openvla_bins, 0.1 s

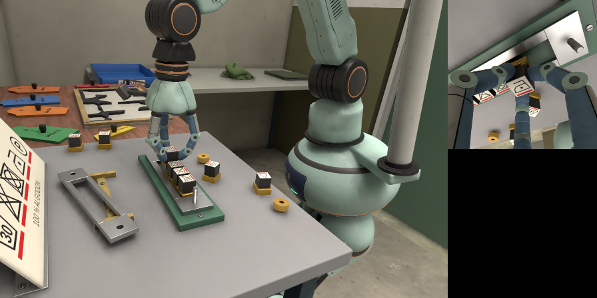R -109 7 622, -9 92 39, 53 -29 80, 20, tips 0 -18 146, 12 7 145, -18 11 146. Base. Camera 323, 8 -92 -39

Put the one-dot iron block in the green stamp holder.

128 129 128 126 128 127 9 128 128 128 129 128 129 128 128 128 128 128 128
